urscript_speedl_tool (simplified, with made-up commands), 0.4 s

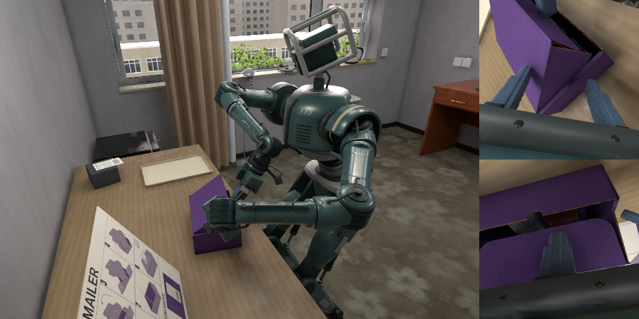R -40 521 781, -55 83 -12, 21 -1 -98, 0. L -78 534 688, -12 69 72, 56 64 -52, 72. Base. Camera 1437, -2 43 90, 100 4 0

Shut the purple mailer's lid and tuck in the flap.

right: speedl(in_tool([0.044, 0.000, 0.032, 0.00, 0.03, 0.00]), a=5)
right: rq_move(255)
left: speedl(in_tool([-0.002, 0.032, 0.027, 0.15, -0.29, 0.35]), a=5)
left: rq_move(88)
set_base([0.000, 0.000, 0.000])
